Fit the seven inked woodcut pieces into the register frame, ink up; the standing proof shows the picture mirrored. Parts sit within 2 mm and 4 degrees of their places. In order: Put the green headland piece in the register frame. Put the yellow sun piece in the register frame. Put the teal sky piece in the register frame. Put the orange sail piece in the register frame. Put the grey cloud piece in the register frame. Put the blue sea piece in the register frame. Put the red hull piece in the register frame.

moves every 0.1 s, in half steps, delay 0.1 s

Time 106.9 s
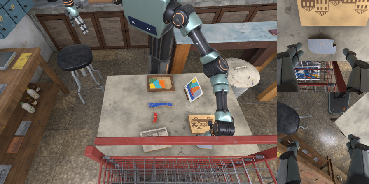C556 R395636478500600500576500435126t500425646i512574647m488574647e413557553 L595728308499600500600501495109t500563646i512438647m488438647e599645384

L500498503
hold
hold
hold
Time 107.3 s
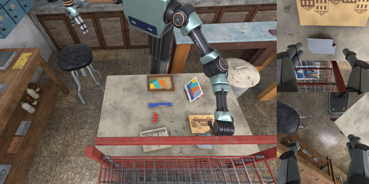C556 R395636478500600500576500435126t500425646i512574647m488574647e413557553 L595728308500600500600500495109t500563646i512438647m488438647e599646384

L500496503
hold
L501496504
hold
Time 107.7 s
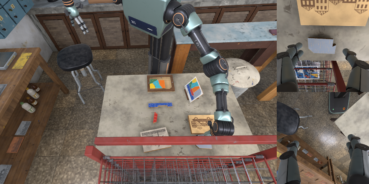C556 R395636478500600500576500435126t500425646i512574647m488574647e413557553 L595728308500600500600500495109t500563646i512438647m488438647e600646384

hold
L499506501
L496516501t500496500i500503500m500503500
L496524501i500501500m500501500
